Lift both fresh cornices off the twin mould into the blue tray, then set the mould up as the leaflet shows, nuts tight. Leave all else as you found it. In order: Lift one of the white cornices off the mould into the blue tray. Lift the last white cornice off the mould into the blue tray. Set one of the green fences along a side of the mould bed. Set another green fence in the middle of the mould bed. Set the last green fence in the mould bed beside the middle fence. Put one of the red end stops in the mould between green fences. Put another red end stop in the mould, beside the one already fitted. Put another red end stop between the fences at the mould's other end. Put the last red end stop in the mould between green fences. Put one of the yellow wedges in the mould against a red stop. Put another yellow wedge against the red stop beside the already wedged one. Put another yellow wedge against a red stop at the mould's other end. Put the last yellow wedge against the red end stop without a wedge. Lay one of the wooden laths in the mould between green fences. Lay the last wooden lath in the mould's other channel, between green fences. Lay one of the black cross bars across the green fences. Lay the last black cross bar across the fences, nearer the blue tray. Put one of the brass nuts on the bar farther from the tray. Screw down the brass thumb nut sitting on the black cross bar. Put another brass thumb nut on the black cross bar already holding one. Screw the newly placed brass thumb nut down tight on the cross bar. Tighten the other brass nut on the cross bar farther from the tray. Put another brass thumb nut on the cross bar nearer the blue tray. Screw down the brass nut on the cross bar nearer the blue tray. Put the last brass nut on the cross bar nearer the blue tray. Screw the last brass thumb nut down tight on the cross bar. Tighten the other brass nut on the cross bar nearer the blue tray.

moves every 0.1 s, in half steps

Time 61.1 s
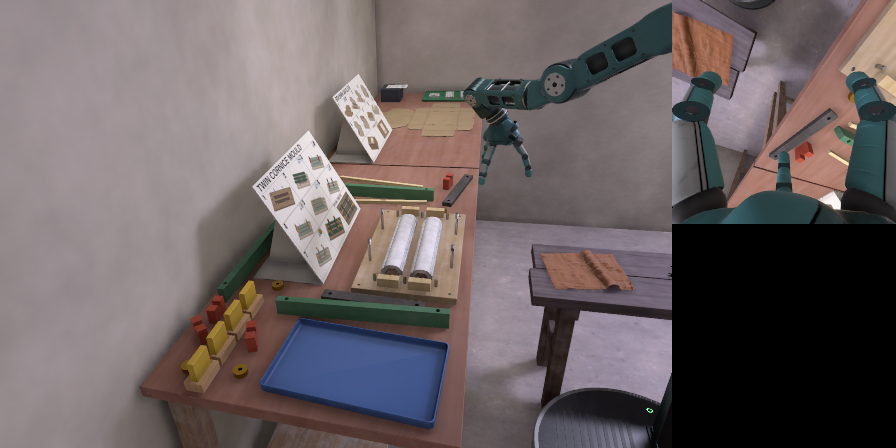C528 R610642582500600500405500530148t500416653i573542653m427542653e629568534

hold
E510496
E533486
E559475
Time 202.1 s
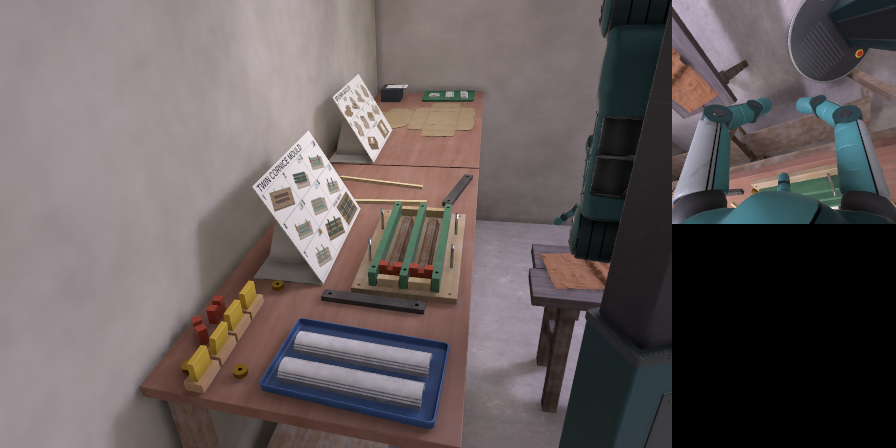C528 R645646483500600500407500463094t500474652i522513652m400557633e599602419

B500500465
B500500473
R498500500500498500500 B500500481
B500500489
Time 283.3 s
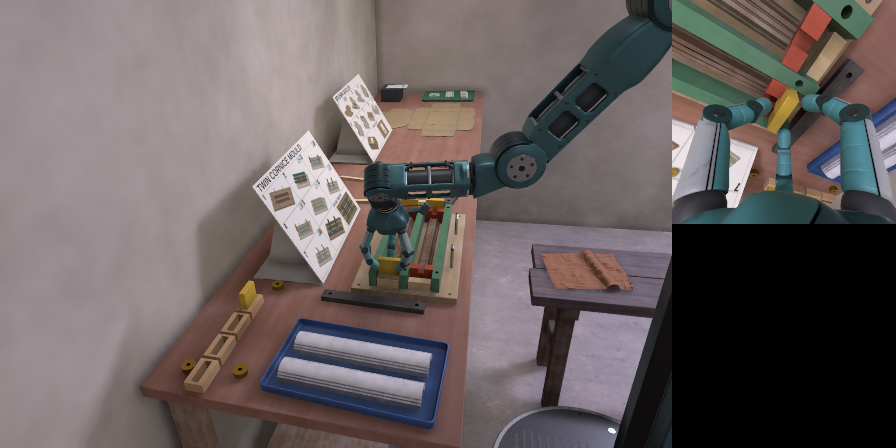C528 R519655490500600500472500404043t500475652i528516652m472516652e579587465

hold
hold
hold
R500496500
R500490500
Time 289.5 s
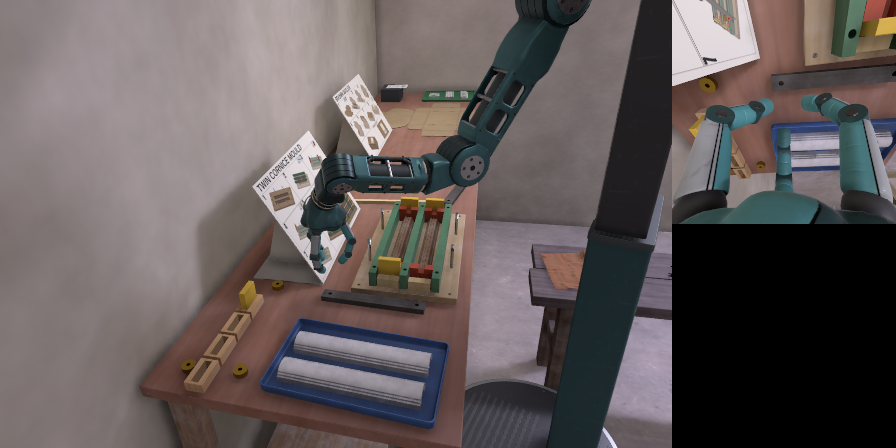C528 R481646480500600500562500422041t500477652i527516652m472516652e555593486

B571504556
B569504555
B565503552
R501498499 B560503547
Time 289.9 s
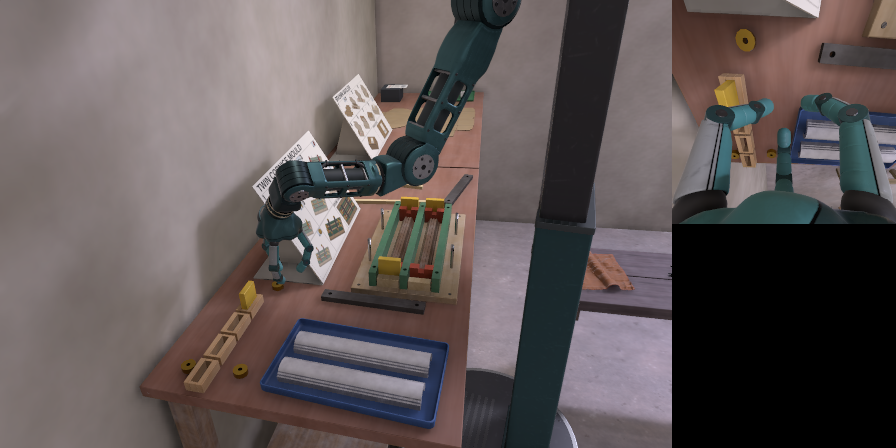C528 R458646473500600500574500433041t500477652i527516652m472516652e530593490

B553503542
B545502536
B536501527
R504498499 B527501520
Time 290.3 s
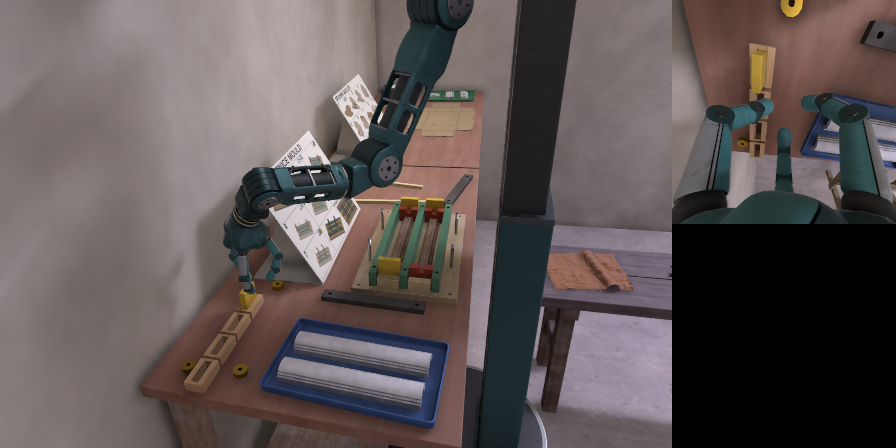C528 R444646467500600500580500441041t500477652i527516652m472516652e514593491

B517501514
R504498502 B507501507
hold
hold
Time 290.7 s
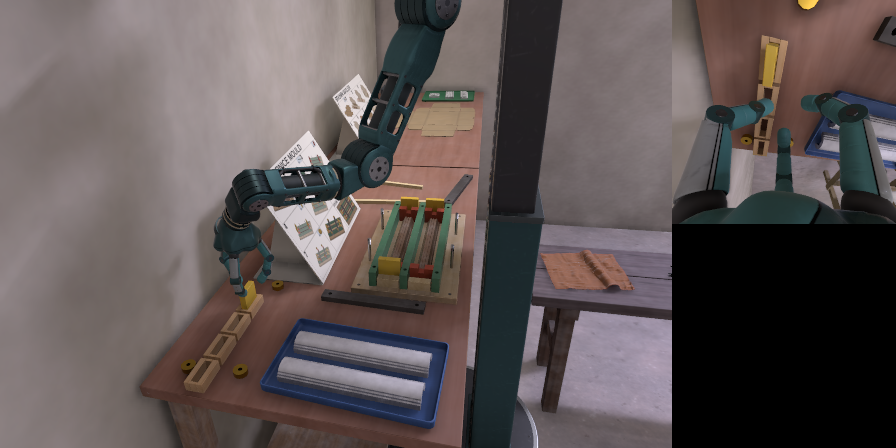C528 R440647465500600500582500443041t500477652i527516652m472516652e510593491

hold
hold
hold
hold
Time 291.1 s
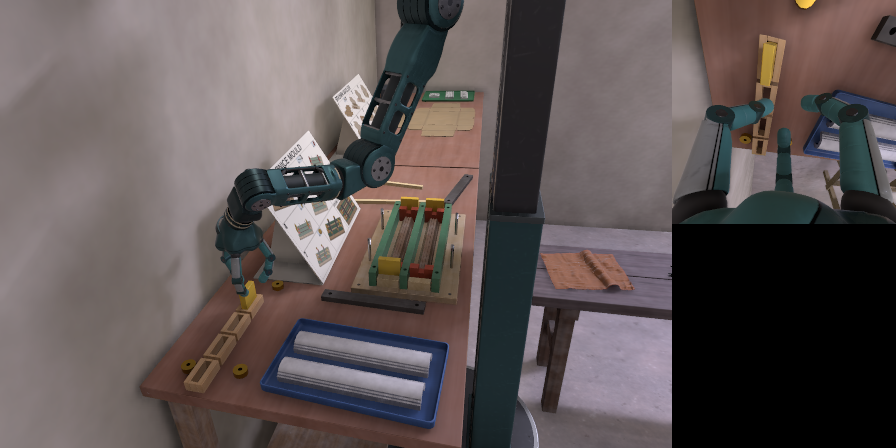C528 R440646464500600500582500443041t500477652i527516652m472516652e510593491

hold
hold
R501500502500504500500t500493500i499499500m501499500 B500500500
R498502504500508500500
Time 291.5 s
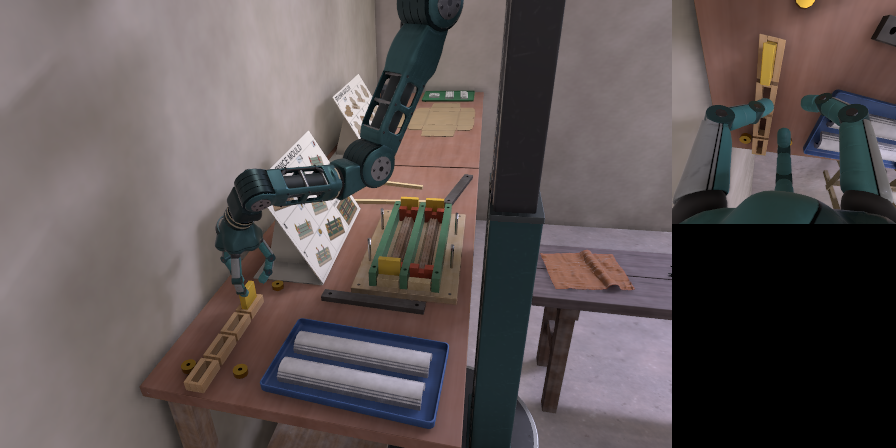C528 R441646464500600500582500443041t500477652i527516652m472516652e510593491

R493502512500518500500
R492504517500526500500
R490506521500534500500
R490508521500538500500
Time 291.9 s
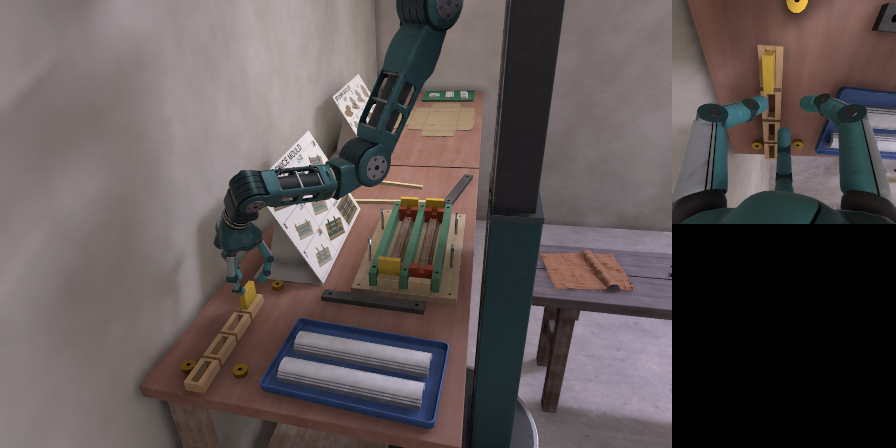C528 R439647467500600500571500430044t500470652i526515652m474515652e507592490

R488510522500540500500
R488510522500540500500
R489512524500540500500
R489512524500540500500
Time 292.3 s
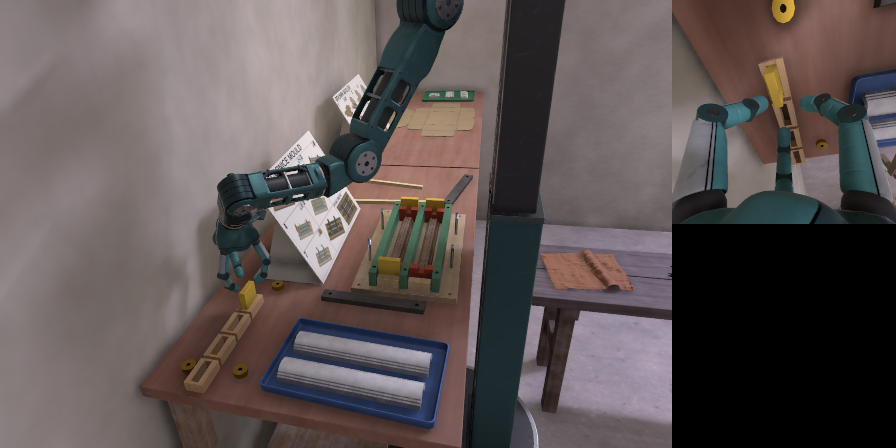C528 R437649471500600499551500414044t500470652i526515652m474515652e502589490

R490512521502538499500
R490510518500532500500
R494506513500522500500
R498504508500512500500
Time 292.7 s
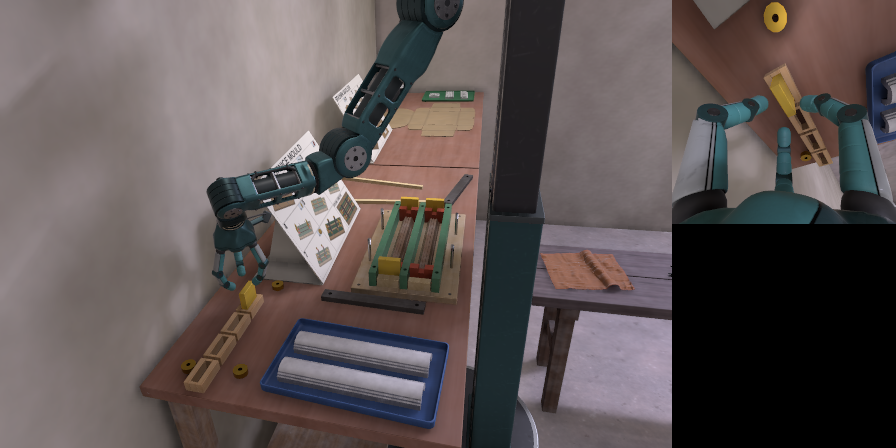C528 R435651476500600500528500404044t500470652i526515652m474515652e498586490

R498502501500506500500
R500500500
hold
hold
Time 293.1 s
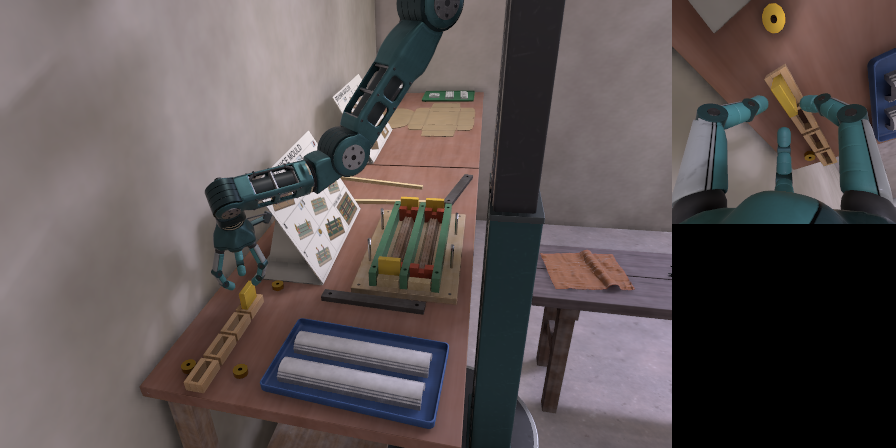C528 R435652476500600500524500403044t500470652i526515652m474515652e497585489

hold
R500504500
R501508502
R501516502500498500500
R501524502
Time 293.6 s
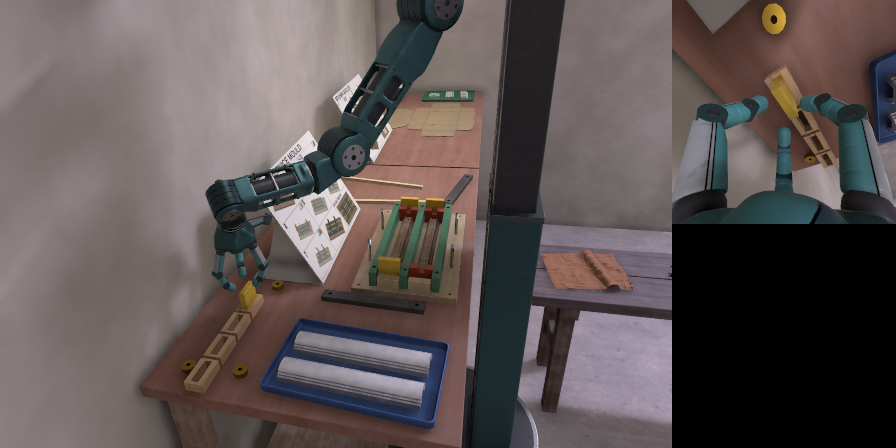C528 R435653476500600500524500403044t500470652i526515652m474515652e497585489

R498528501
R498526501
R500520500
R500512500
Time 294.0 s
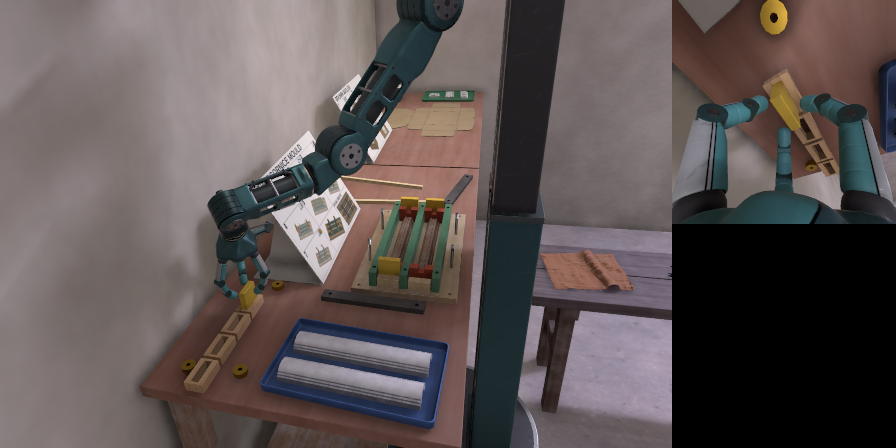C528 R435659477500600500525500403044t500470652i526515652m474515652e496584489

R500504500
hold
hold
Rt500511500i492495502m509495500
hold
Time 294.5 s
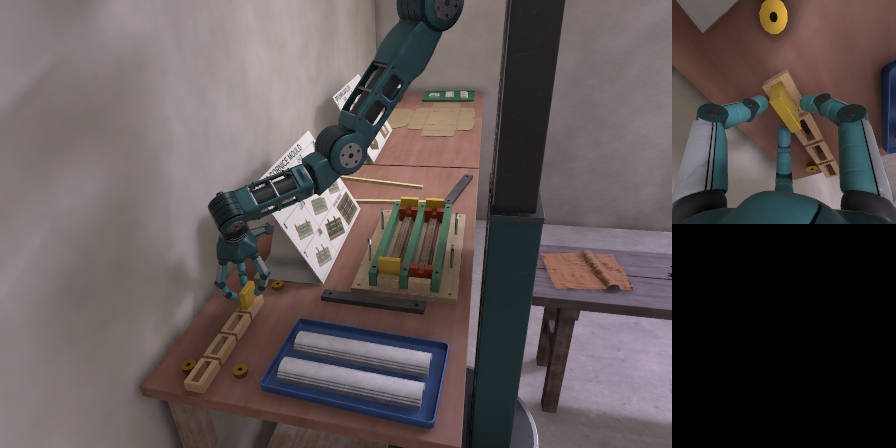C528 R435659477500600500525500403042t500471652i526515653m475515652e496584489

Rt500509500i491495501m508495500
Ri490494498
hold
hold
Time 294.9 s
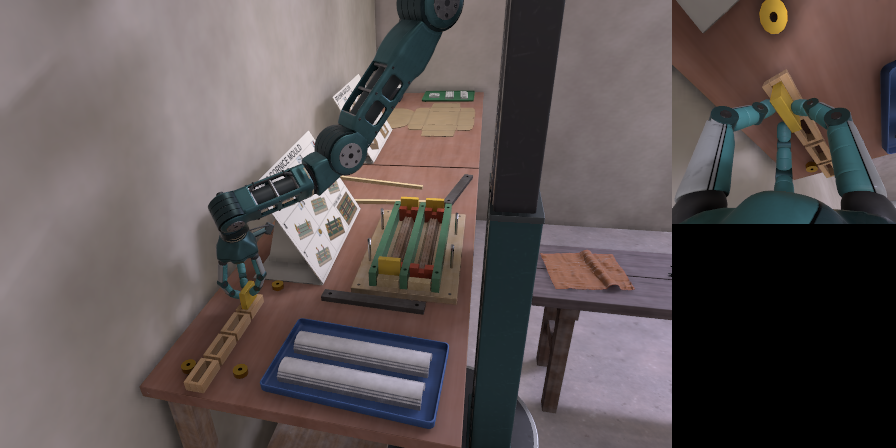C528 R435659477500600500525500403023t500480652i516509654m482510653e496584489

Ri493496498m501499500
Ri490494496m502499499
Ri487493495m503498499
Rt500501500i486492493m504498499
Ri485491492
Rt500503500i484491490m505497498
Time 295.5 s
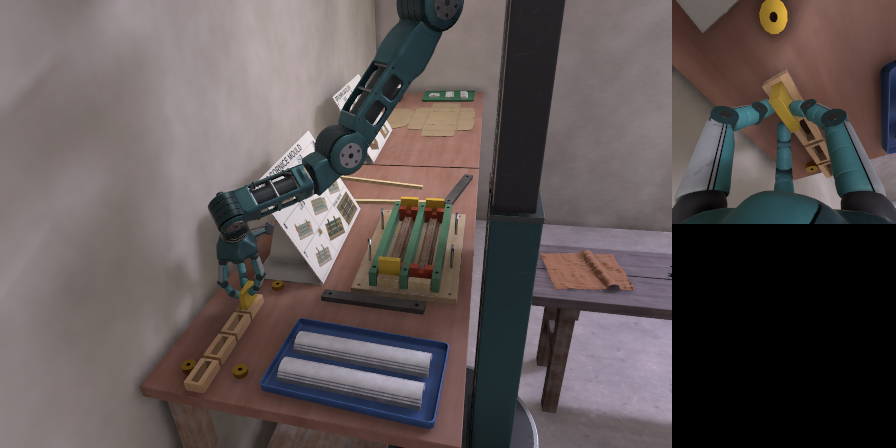C528 R435659477500600500525500403021t500480653i514508654m482510653e496584489

hold
R500496500
R500490500
R500478500
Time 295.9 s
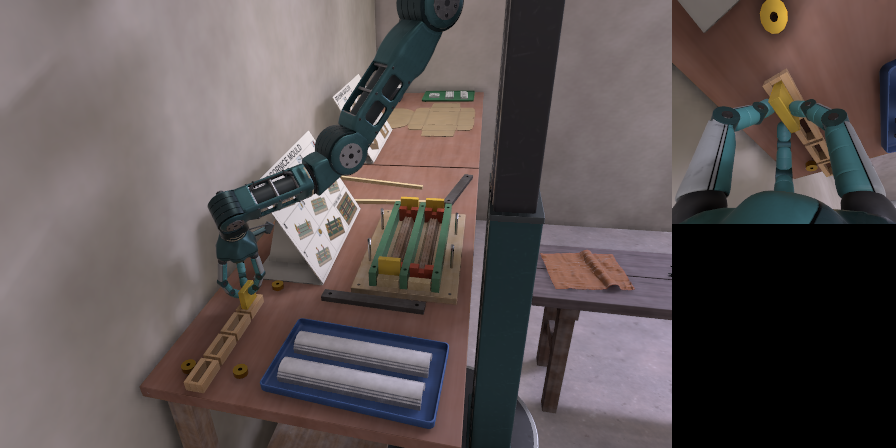C528 R435659477500600500525500403021t500480653i514508653m482510653e496584489

R501468502
R503458501
R503454501
R509454503500494500500
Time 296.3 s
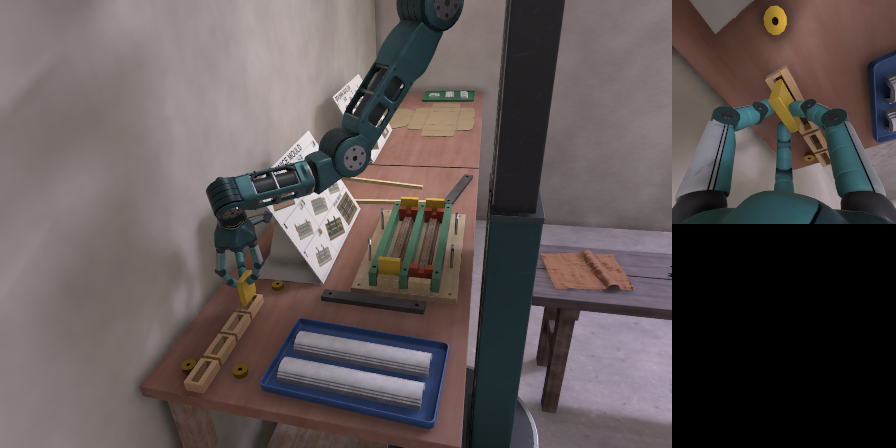C528 R435650477499600500525500403021t500480653i514508653m482510653e498586490

R522458507502486499500
R539462512501476497500
R550464517500470500500
R560468522500464500500
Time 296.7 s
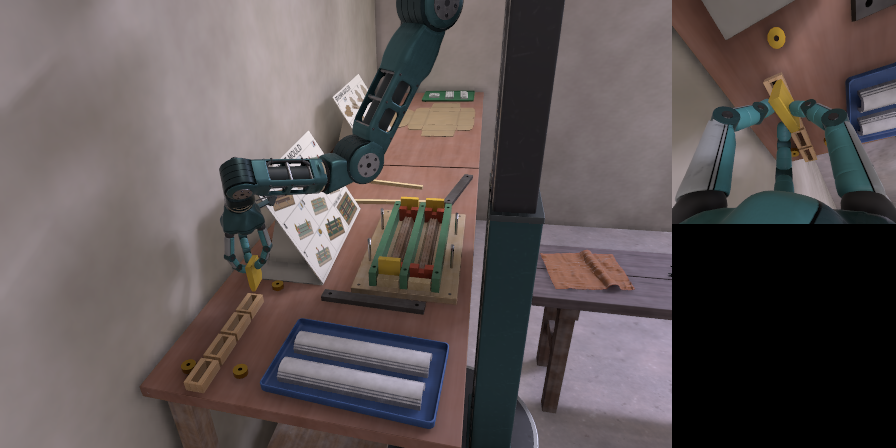C528 R442642479500600500539500408021t500480653i514508653m482510653e507592494

R563470523500462500500
R563474523500462500500
R562476521500462500500
R558480519500464500500
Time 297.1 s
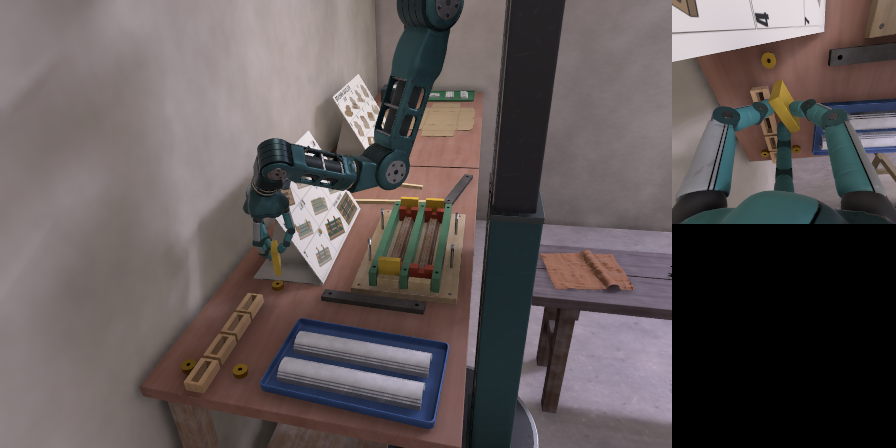C528 R455636484499600500563500422021t500480653i513508653m482510653e521600501

R552484516502468499500
R535490513501478497500
R519494507499486498500
R507498503
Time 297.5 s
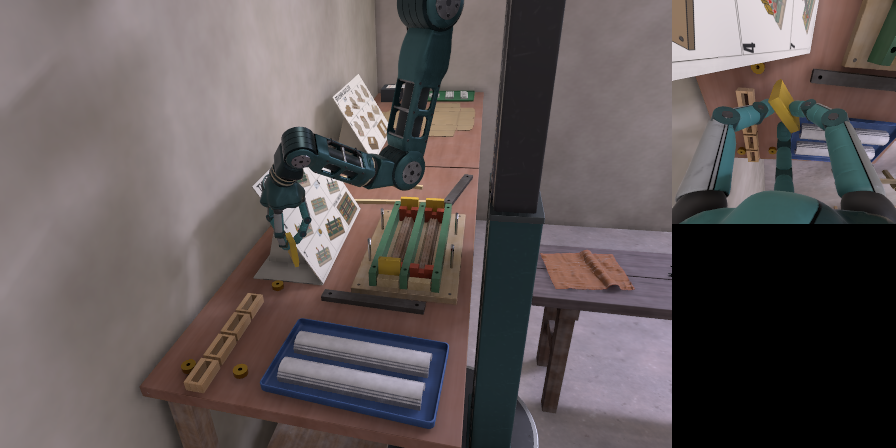C528 R463634486500600500575500434021t500480653i513508653m482510653e529602505

hold
hold
hold
B496500503
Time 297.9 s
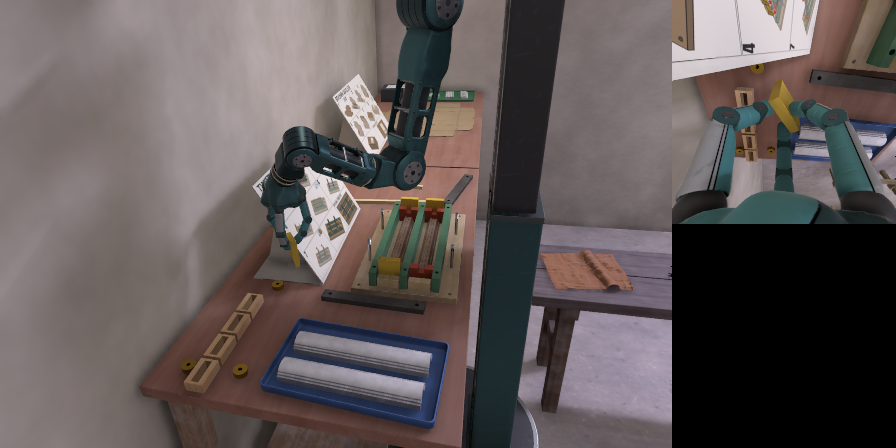C528 R463634486500600500576500435021t500480653i513508653m482510653e529602505

B484500511
B468499523
B454499534
R515494493 B447498539
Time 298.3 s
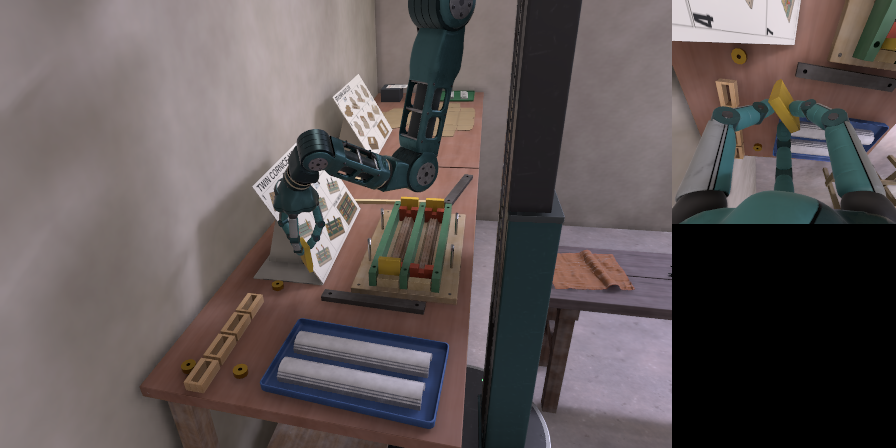C528 R474635479501600499579499438021t500480653i513508653m482510653e540602500

B446498539
B453498535
B466499524
B484499511
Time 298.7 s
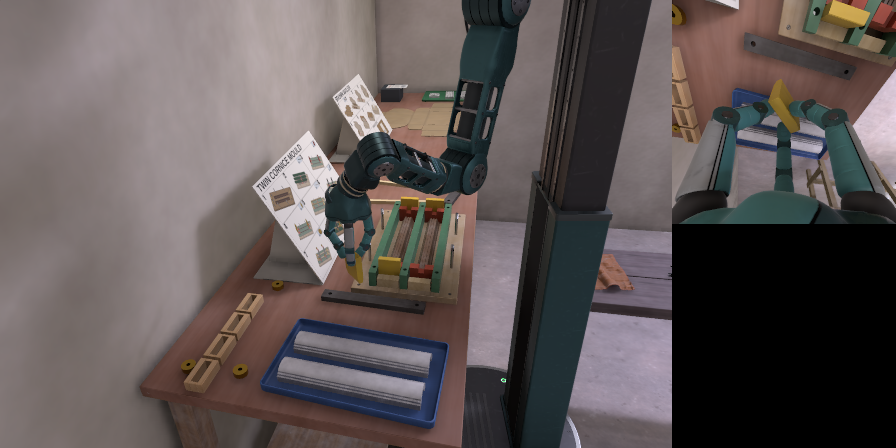C528 R498633465500600500584500446021t500480653i513508653m482510653e560602493

R486504504 B496500497
B501500483
B501500469
R501500502 B501500456
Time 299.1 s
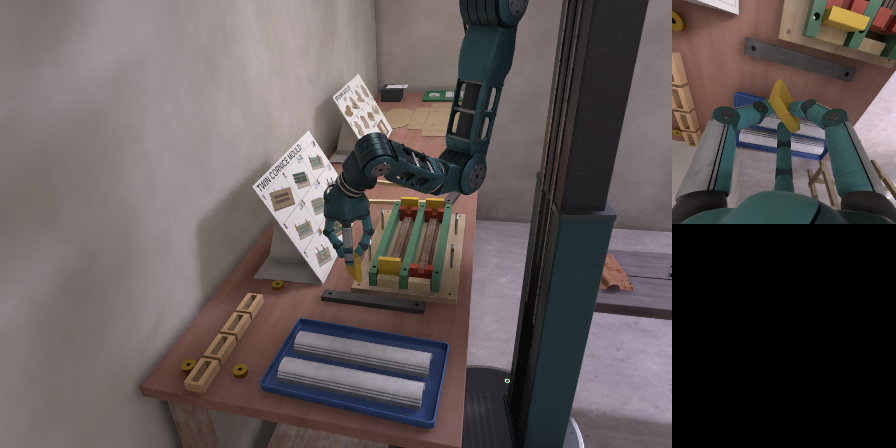C528 R497634468500600500583499444021t500480653i513508653m482510653e560602494

R506498504 B500500445
B500500436
B500500429
R497500502 B500500424
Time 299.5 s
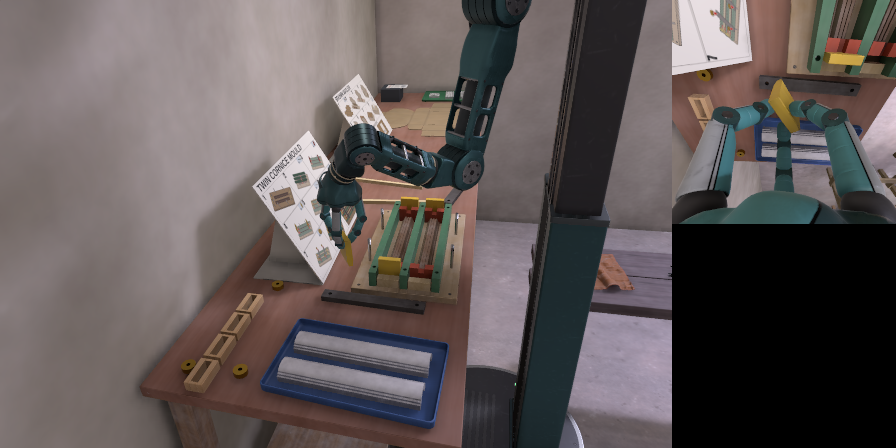C528 R493634486500600500572500430021t500480653i513508653m482510653e560602501

B500500420
B500500419
B500500421
B500500425
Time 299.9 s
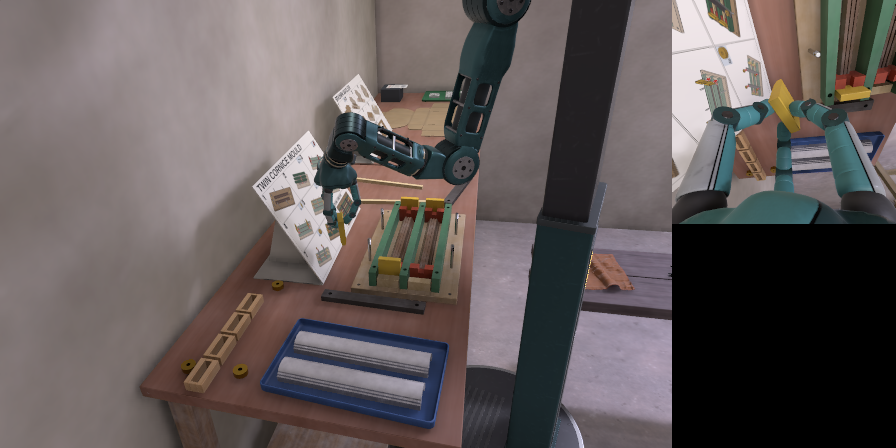C528 R492634510500600500554500416021t500480653i513508653m482510653e560602509

B500500431
B500499440
B500499450
R499500497 B500499462
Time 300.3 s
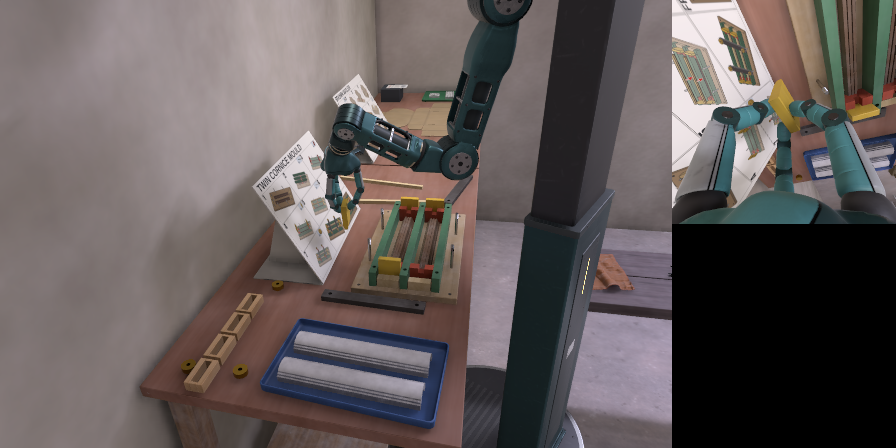C528 R495634529500600499538500407021t500480653i513508653m482510653e562602515

B500499474
B500499488
R499500497
hold
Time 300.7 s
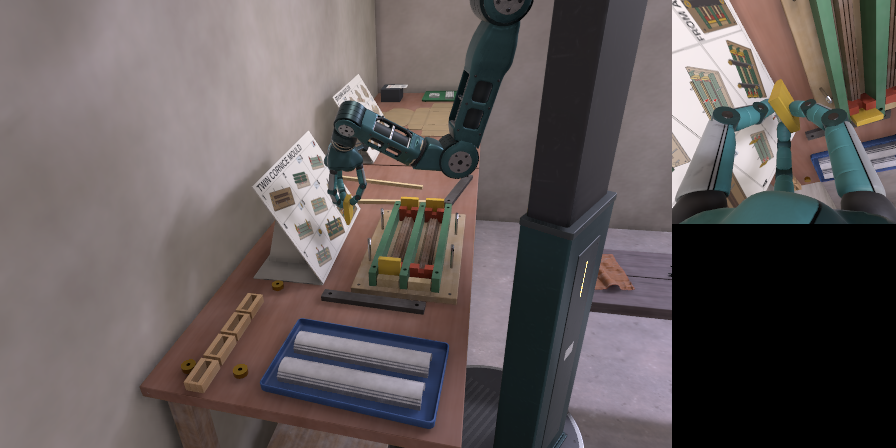C528 R496634533500600500533500406021t500480653i513508653m482510653e562602517

hold
hold
hold
R504500497500498500500 B500500500
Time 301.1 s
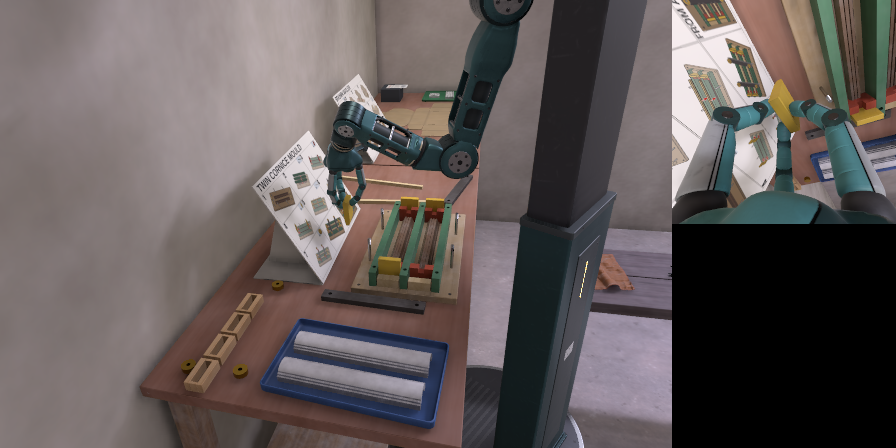C528 R496634533500600500533500406021t500480653i513508653m482510653e562602517

R509500491500492500500
R517498480500482500500
R525498468500474500500
R533498461500468500500
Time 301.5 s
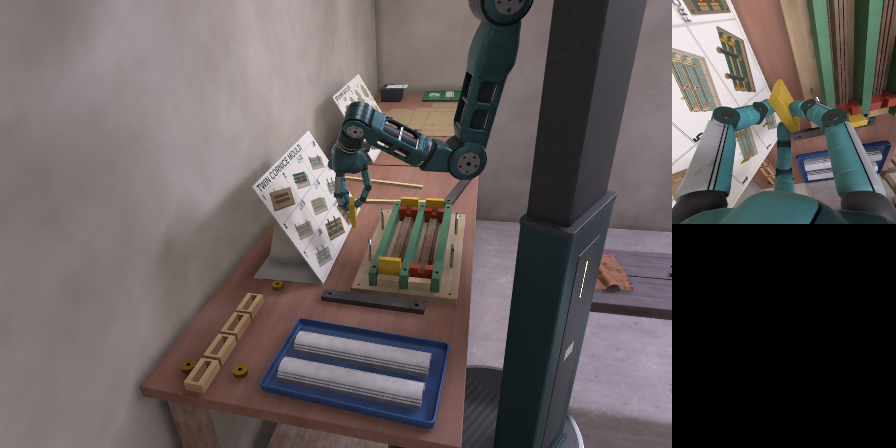C528 R500634528500600500546500411021t500480653i513508653m482510653e567603516

R537498458500464500500
R538498456500462500500
R538498456500460500500
R538500456498460499500
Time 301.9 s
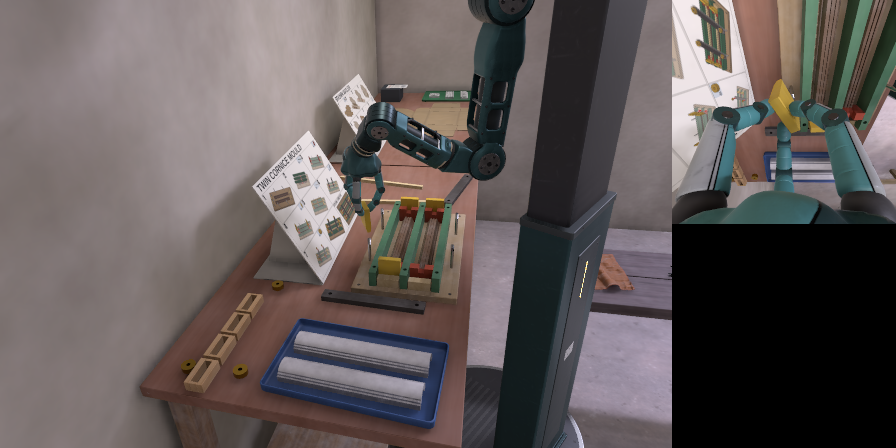C528 R508633519500600500569500428021t500480653i513508653m482510653e577604516

R539502455498462499500
R537502454498462499500
R536504456499462502500
R538504456499462502500
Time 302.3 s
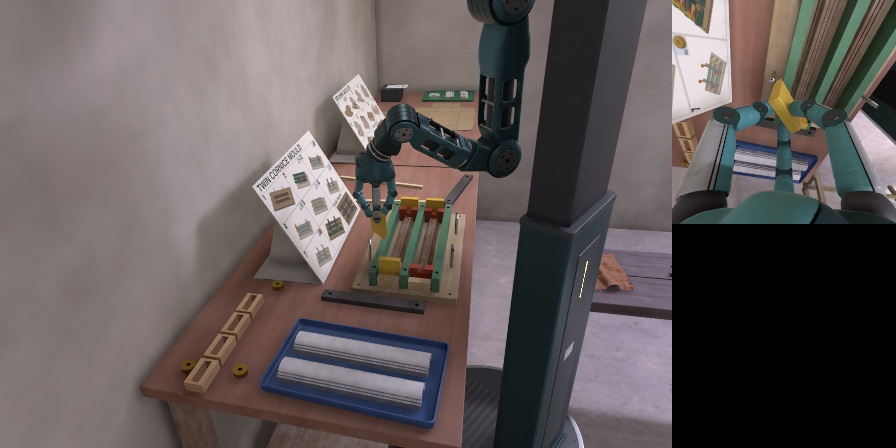C528 R516634510500600500586501449021t500480653i513508653m482510653e587604518

R538504456498462499500
R539504455498462499500
R539504455500462500500
R539502455500462500500
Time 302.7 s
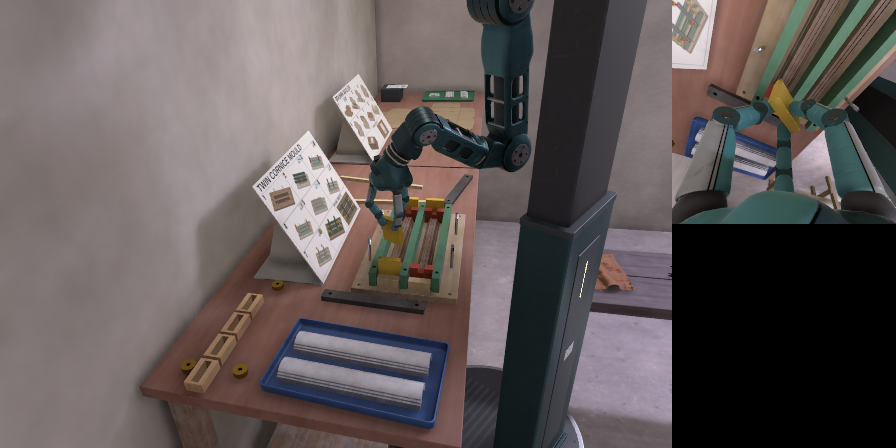C528 R524635500500600500597500474021t500480653i513508653m482510653e594603523

R536500456498462499500
R536500456498462499500
R536502456498462499500
R538508456498462499500
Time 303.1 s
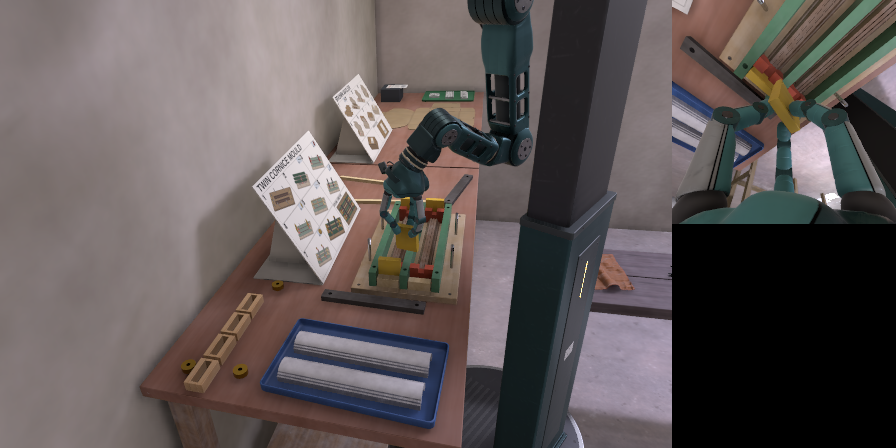C528 R531635491500600500600500502021t500480653i513508653m482510653e597602528

R538514456498464499500
R532526463500468500500
R524534470500474500500
R516530481498484499500
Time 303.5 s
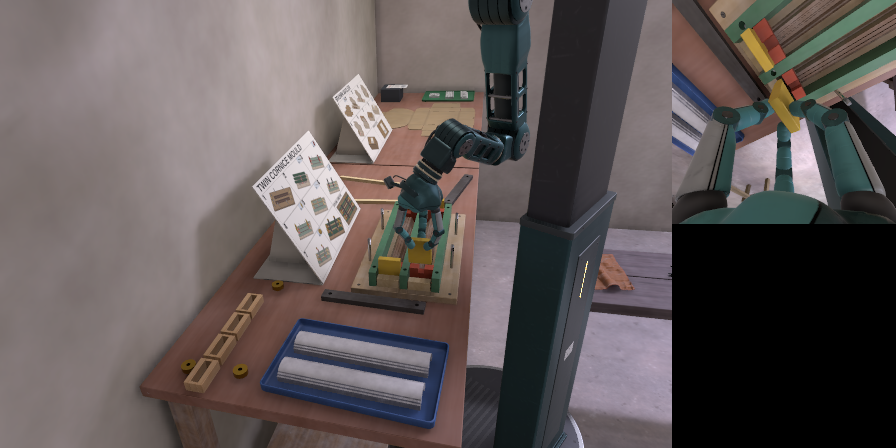C528 R537641484500600500597500523021t500480653i513508653m482510653e598601534

R509520491498492499500
R502508496
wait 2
R500500500
hold
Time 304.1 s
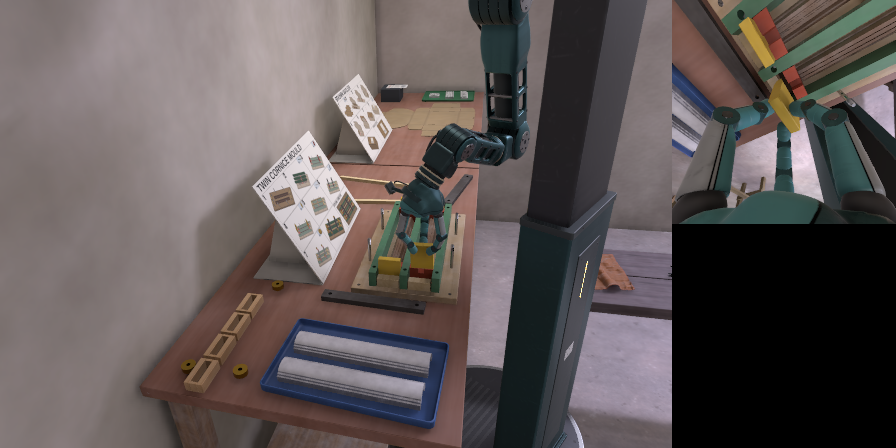C528 R538642483500600500597500525021t500480653i513508653m482510653e598601535

hold
R499500502499500502500
R499500502496500503500
R499502502495500504500
R498506504494500504500
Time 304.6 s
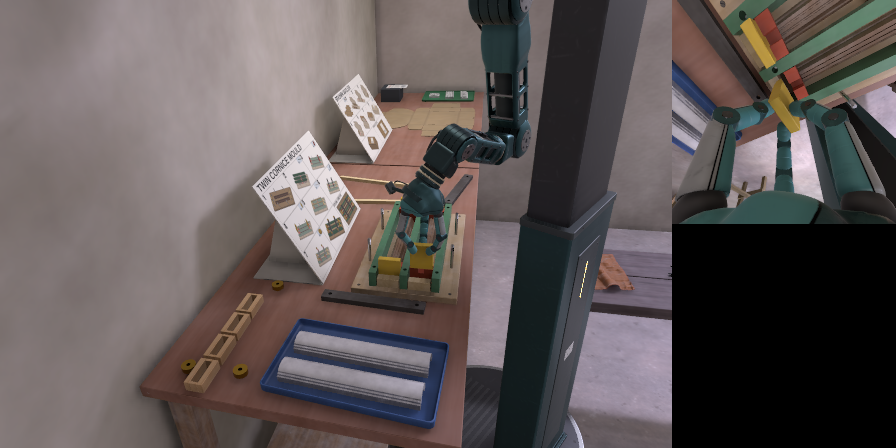C528 R538642483498600498597502525021t500480653i513508653m482510653e599600536

R498510504494500504500
R499514502
R502518501
R501522503
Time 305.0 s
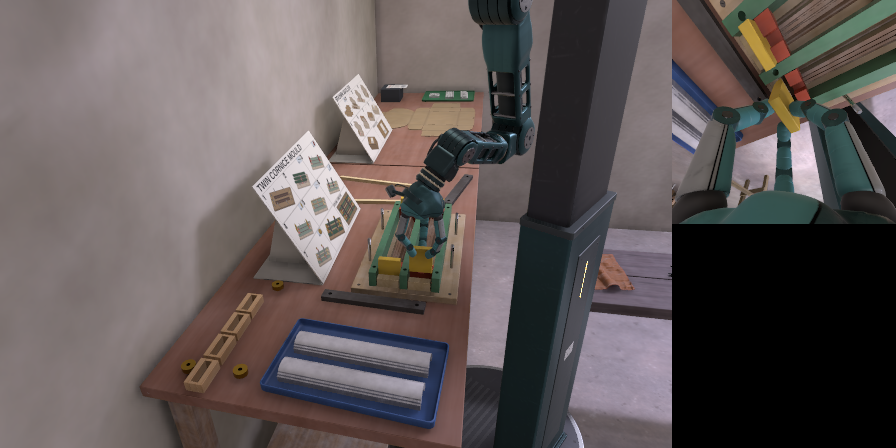C528 R538645484497600495597504525021t500480653i513508653m482510653e602600538

R501524503
R501526503
R501528503
R499528502
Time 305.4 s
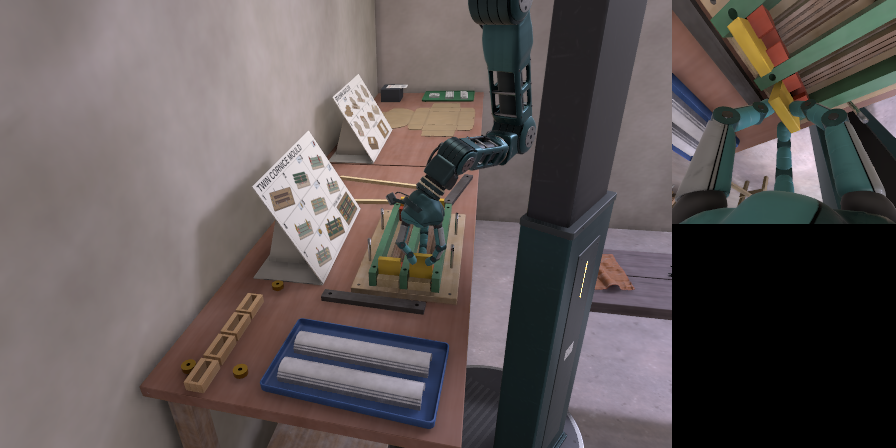C528 R538651484497600495597504525021t500480653i513508653m482510653e603599539

R499522502
R500516500
R500510500
R500506500
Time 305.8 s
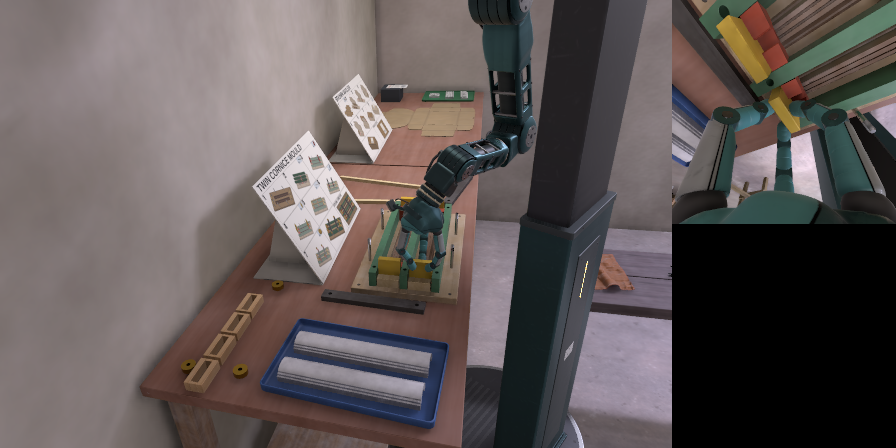C528 R538654484497600495597504525021t500480653i513508653m482510653e603599539

hold
hold
Rt500489500i506504500m491505500
Rt500488498i509505500m491505499
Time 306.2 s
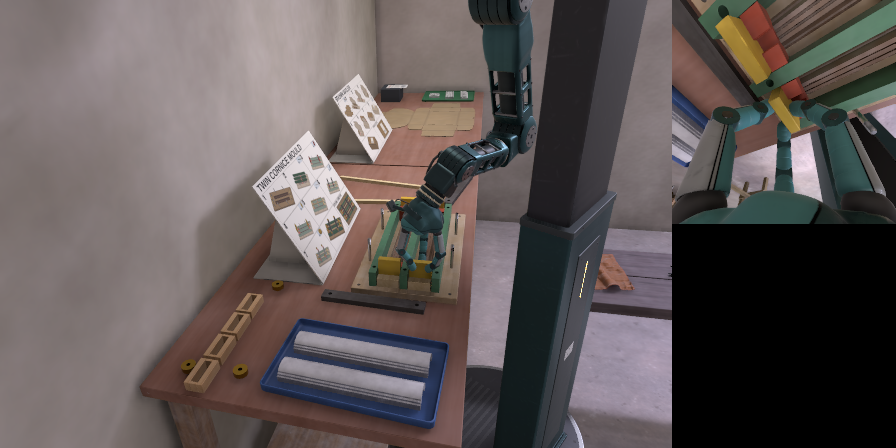C528 R538655484497600495597504525023t500479653i514508653m482510653e603599539

Rt500490496i508505499m492505498
Rt500489498i507504500m492505499
Rt500496501i501501500m497502501
Rt500500502m499501501
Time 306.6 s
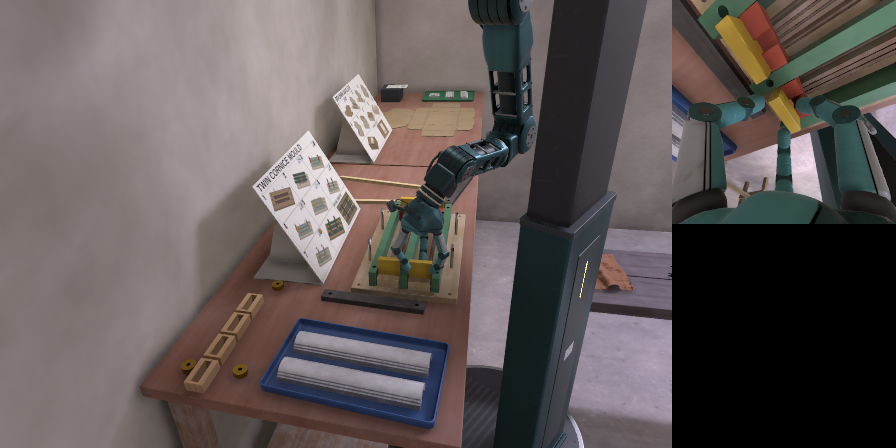C528 R538655484497600495597504525046t500464651i522513653m472516652e603599539

Rt500504501i498499500
hold
Rt500502500
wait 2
R500496500
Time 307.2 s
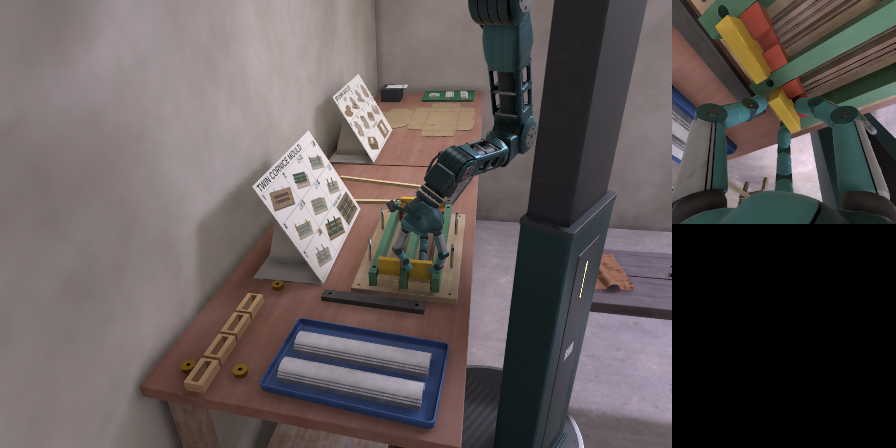C528 R538655484497600495597504525041t500469652i521512653m472516652e603599539

R500490500
R500478500
R500466500
R500458504500502500500
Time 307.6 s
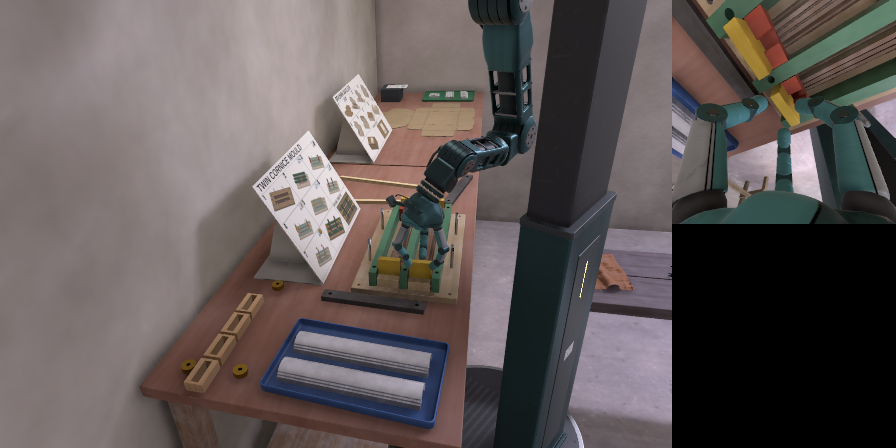C528 R538651484497600495597504525041t500469652i520512653m472516652e603599539

R498460508500506500500
R497472519501516498500
R495484531501526498500
R494494542499534497500
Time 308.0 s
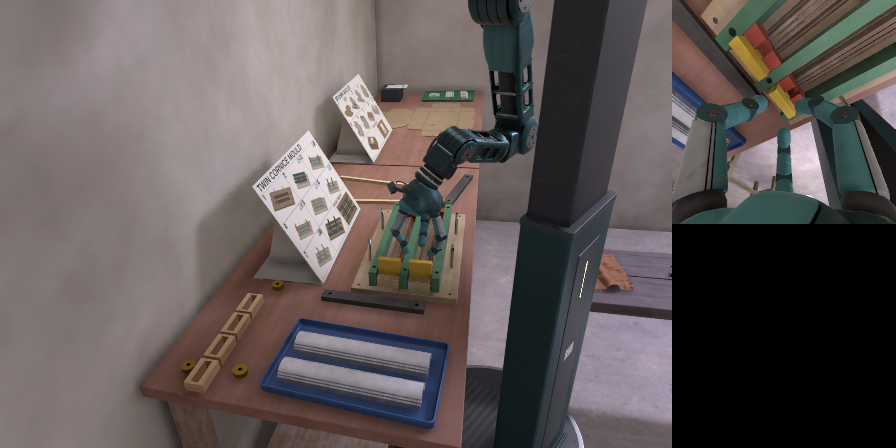C528 R537644488497600495599504515041t500469652i520512653m472516652e604599538

R494500546499540497500
R494502546501542498500
R493502544501540498500
R493502544501540498500
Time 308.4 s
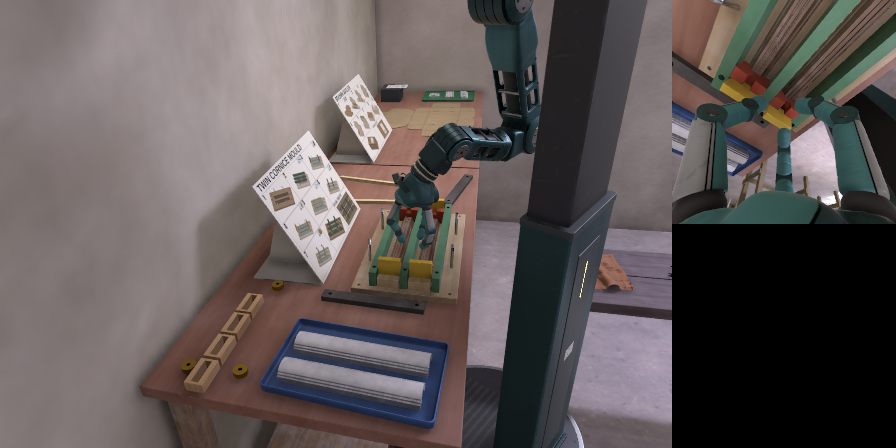C528 R536644496497600495599502489041t500469652i520512653m472516652e608598536

R493502544501540498500
R493502544501540498500
R493502544499540497500
R493500544498540499500
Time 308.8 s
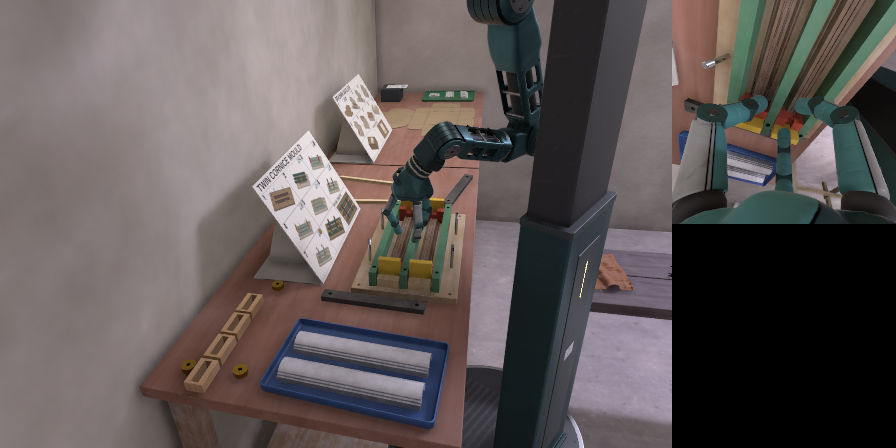C528 R535645507498600496591500458041t500469652i520512653m472516652e610598531

R493500544501540498500
R494502542501540498500
R494502542501540498500
R495502545501542498500
